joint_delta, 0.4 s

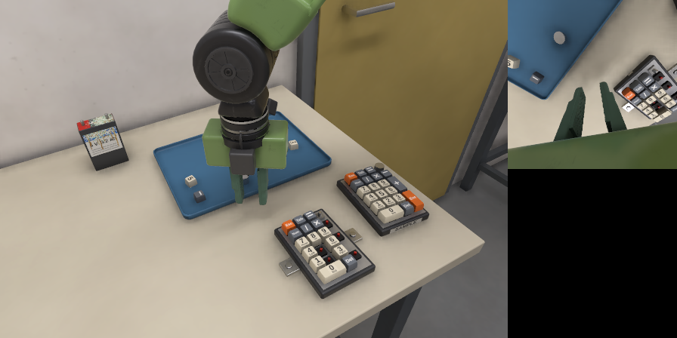R joints -4 34 110 0 37 86, 792 52 42, -1 0 -100, -99 -14 1, 26. Torso joints 551. Base. Camera 655 434 452, 24 -72 -65, -96 -28 -5

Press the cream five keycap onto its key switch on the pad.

R527551383500562763500 B500500500
